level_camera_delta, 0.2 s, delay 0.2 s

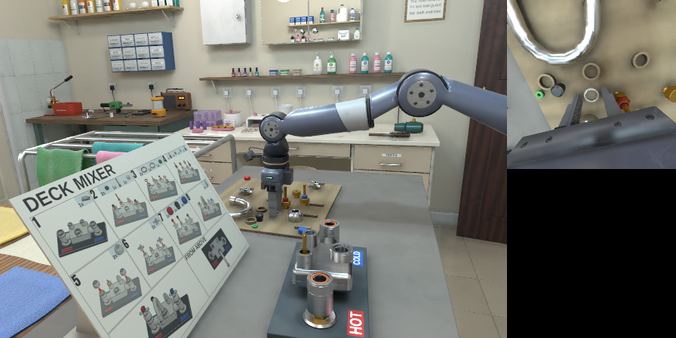R 42 394 945, -3 100 1, 31 0 95, 38. Base. Camera 416, -1 28 96, 100 4 0

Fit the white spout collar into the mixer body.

R500500500500500500491 B500500500
